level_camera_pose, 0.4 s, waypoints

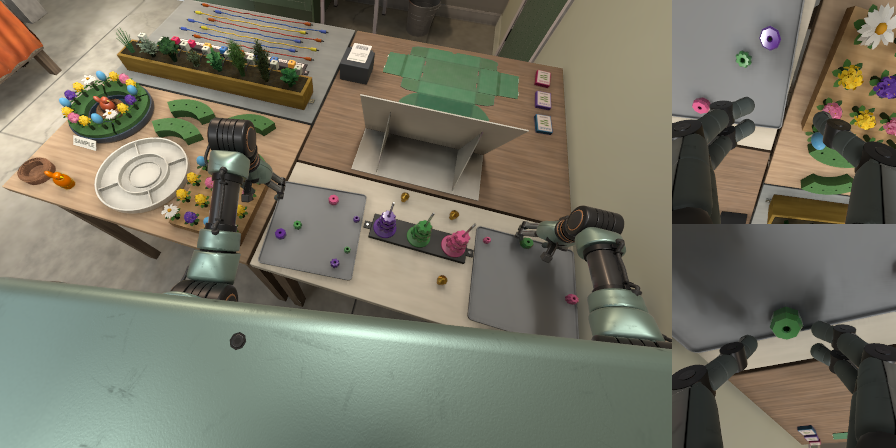R 580 765 321, 15 96 26, -87 0 50, 50, tips 0 -34 146, 12 33 147, -12 33 147. L -192 643 409, 1 99 12, -99 0 10, 54, tips 0 36 146, 12 -35 147, -12 -35 147. Base. Camera 815, 0 90 44, 100 0 0
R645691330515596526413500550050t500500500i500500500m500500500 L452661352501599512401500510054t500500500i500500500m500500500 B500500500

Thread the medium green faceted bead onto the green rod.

R645697330515596526413500550034t500509500i500492500m500492500 L452661352501599512400500510054m500499500
